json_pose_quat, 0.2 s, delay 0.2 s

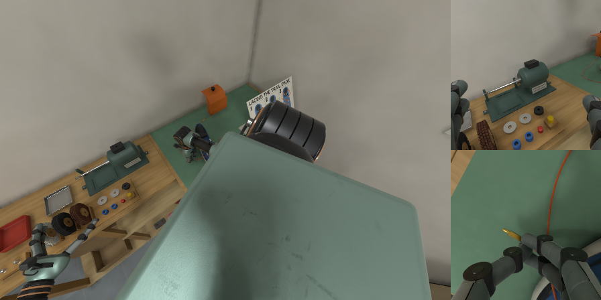R 471 -365 852, 2 -1 -100, 26 -96 1, 0, tips 0 -1 145, 12 3 147, -12 3 146. L 588 134 1075, 62 -76 -19, -78 -59 -20, 126, tips 0 75 145, 12 -74 147, -12 -74 147. Base. Head -62 57. Camera 86 -62 1649, 25 -48 -84, -89 -46 0
{"right": {"position": [0.471, -0.365, 0.852], "rotation": [0.005, 0.991, 0.133, 0.011], "gripper": 0.000, "thumb": [0.000, -0.001, 0.145], "index": [0.012, 0.003, 0.147], "middle": [-0.012, 0.003, 0.146]}, "left": {"position": [0.588, 0.134, 1.075], "rotation": [0.212, 0.658, -0.403, 0.599], "gripper": 0.126, "thumb": [0.000, 0.075, 0.145], "index": [0.012, -0.074, 0.147], "middle": [-0.012, -0.074, 0.147]}, "base": [0.000, 0.000, 0.000], "head": [-1.089, 0.998]}

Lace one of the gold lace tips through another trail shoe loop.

{"right": {"position": [0.541, -0.413, 0.957], "rotation": [0.038, 0.980, 0.150, 0.126], "thumb": [0.000, 0.018, 0.134], "index": [0.012, -0.013, 0.139], "middle": [-0.012, -0.010, 0.140]}, "left": {"position": [0.589, 0.133, 1.075]}, "head": [-1.087, 0.999]}
